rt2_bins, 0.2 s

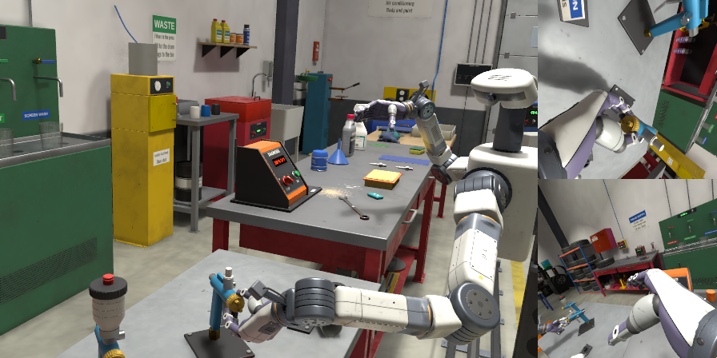R 451 -77 470, -1 90 -43, 94 16 31, 96, tips 15 -12 123, 21 106 124, 4 106 125, -13 107 122, -28 104 102. L 439 698 152, 85 -53 0, -24 -38 90, 27, tips 16 -26 124, 23 -67 125, 5 -67 125, -10 -41 57, -21 -41 52. Base. Camera -91 1501 654, 49 -84 -24, -86 -52 5

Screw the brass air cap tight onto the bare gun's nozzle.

0 128 128 128 128 128 128 0 128 128 128 128 128 128 128 128 128 128 128 128 128 128 128 128 128 128 199 85 119 223 128 128 128 128 128 128 129 127 128 128 127 127 128 128 128 128 128 128
